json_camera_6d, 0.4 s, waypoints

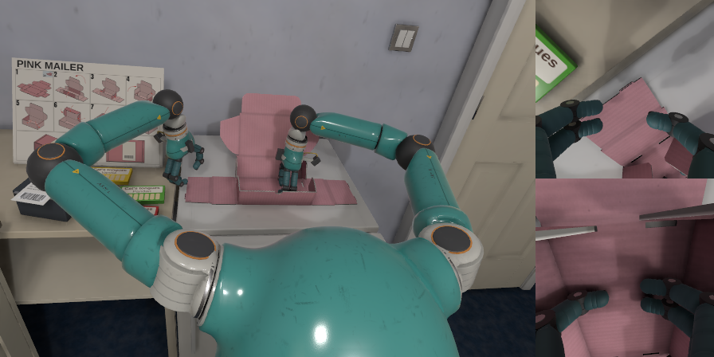R 44 35 1084, -22 84 49, 11 52 -84, 33, tips 0 -26 129, 12 24 130, -12 25 131. L -223 -8 1032, 8 73 68, 50 -62 61, 46, tips 0 32 130, 12 -31 130, -12 -31 131. Base. Camera 627, 11 -83 -55
{"right": {"position": [0.044, 0.035, 1.084], "rotation": [0.968, 0.132, 0.212, 0.114, 0.523, -0.845], "gripper": 0.033, "thumb": [0.000, -0.026, 0.129], "index": [0.012, 0.024, 0.130], "middle": [-0.012, 0.025, 0.131]}, "left": {"position": [-0.223, -0.008, 1.032], "rotation": [-0.862, -0.295, 0.412, 0.501, -0.619, 0.605], "gripper": 0.046, "thumb": [0.000, 0.032, 0.130], "index": [0.012, -0.031, 0.130], "middle": [-0.012, -0.031, 0.131]}, "base": [0.000, 0.000, 0.000]}

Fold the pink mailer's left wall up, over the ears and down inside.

{"right": {"position": [0.043, 0.043, 1.088], "rotation": [0.968, 0.135, 0.211, 0.113, 0.518, -0.848], "gripper": 0.043, "thumb": [0.000, -0.029, 0.132], "index": [0.012, 0.036, 0.136], "middle": [-0.012, 0.025, 0.131]}, "left": {"position": [-0.242, 0.013, 1.066], "rotation": [-0.780, -0.415, 0.468, 0.625, -0.552, 0.552], "gripper": 0.046, "thumb": [0.000, 0.032, 0.130], "index": [0.012, -0.031, 0.130], "middle": [-0.012, -0.032, 0.131]}, "base": [0.000, 0.000, 0.000]}
